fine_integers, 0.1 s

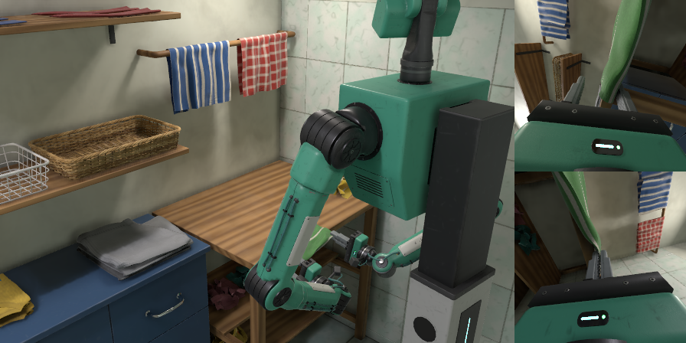R 414 -140 6, 97 17 17, -17 -3 99, 3. L 392 102 5, 95 18 25, 25 4 -97, 58. Base. Camera -669 1011 894, 74 -55 -38, -60 -80 0
41373,-13958,597,10097,11945,14229,335,39187,10240,495,-10905,9030,-11732,5792,0,0,0

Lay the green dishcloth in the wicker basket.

41378,-13961,597,10095,11934,14236,0,39163,10210,1045,-11032,9170,-11650,4992,3,16,0
